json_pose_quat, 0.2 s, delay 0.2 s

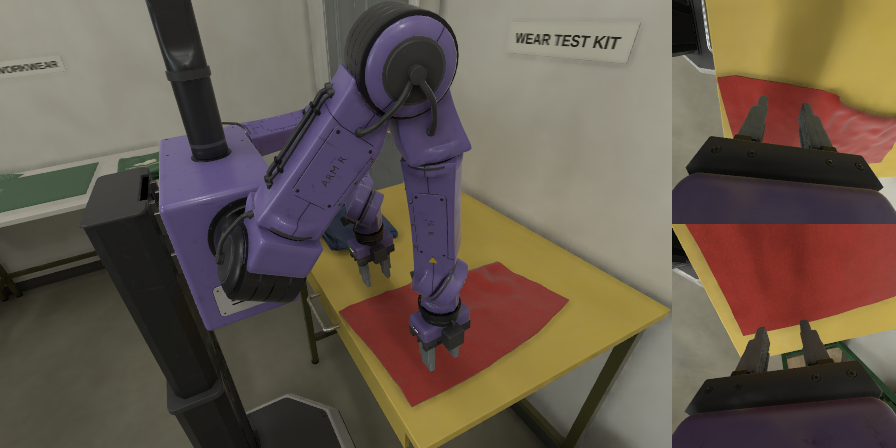R 348 -295 921, 11 0 -99, 99 1 11, 44. L 350 -42 926, 12 1 -99, 99 0 12, 44. Base. Camera 33 -628 1502, 30 79 -53, 91 -40 -8
{"right": {"position": [0.348, -0.295, 0.921], "rotation": [0.040, 0.704, 0.708, 0.041], "gripper": 0.044}, "left": {"position": [0.350, -0.042, 0.926], "rotation": [0.041, 0.706, 0.706, 0.045], "gripper": 0.044}, "base": [0.000, 0.000, 0.000]}

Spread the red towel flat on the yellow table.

{"right": {"position": [0.347, -0.295, 0.921]}, "left": {"position": [0.349, -0.042, 0.927], "gripper": 0.054}, "base": [-0.055, -0.001, 0.010]}
